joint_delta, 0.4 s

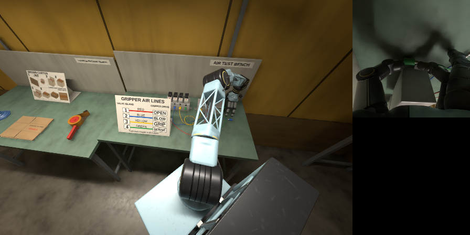R joints 51 75 -41 56 50 76 119, 410 -752 843, 8 24 -97, -87 49 5, 28, tips 0 -28 158, 30 98 175, 0 24 160, -30 98 175. Torso joints 560. Base. Camera 2 154 1709, 52 -41 -75, -62 -78 0

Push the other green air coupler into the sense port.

R547528501429494527503485t500504498i500497502m500492496r500497501 B500500500
